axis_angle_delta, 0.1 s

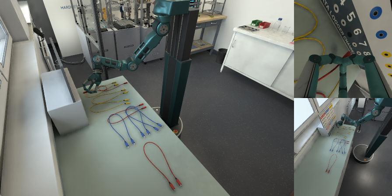R 673 -31 60, 66 3 -75, 41 -85 33, 1, tips 0 -9 137, 5 3 134, -9 5 137. Base. Camera 748 990 792, -38 -66 -64, -88 48 2

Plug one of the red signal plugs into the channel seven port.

position: 0.0 0.0 -1.1; gripper: 0.0; thumb: 0.0 1.1 -0.8; index: -0.9 -0.5 -0.7; middle: 1.3 -0.7 -1.1
base: 0.0 0.0 0.0
